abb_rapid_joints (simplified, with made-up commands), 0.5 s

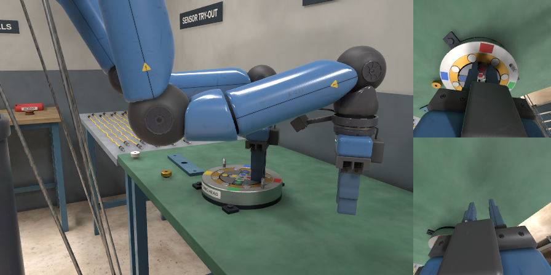R joints 27 4 105 0 -109 24, 413 -389 947, 0 0 -100, -78 -63 0, 31. L joints -43 24 71 0 -95 -8, 448 -123 914, 0 0 -100, -78 -63 0, 22. Torso joints 799. Base. Camera -86 -719 1188, 53 82 -23, 84 -54 0
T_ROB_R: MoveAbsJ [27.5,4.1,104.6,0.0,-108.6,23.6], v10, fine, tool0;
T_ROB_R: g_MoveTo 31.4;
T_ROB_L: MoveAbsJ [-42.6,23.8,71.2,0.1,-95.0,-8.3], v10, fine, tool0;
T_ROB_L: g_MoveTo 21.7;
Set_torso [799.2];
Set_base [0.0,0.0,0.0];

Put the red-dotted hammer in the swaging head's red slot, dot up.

T_ROB_L: MoveAbsJ [-42.6,23.8,71.2,0.1,-94.9,-8.3], v10, fine, tool0;
T_ROB_L: g_MoveTo 31.7;
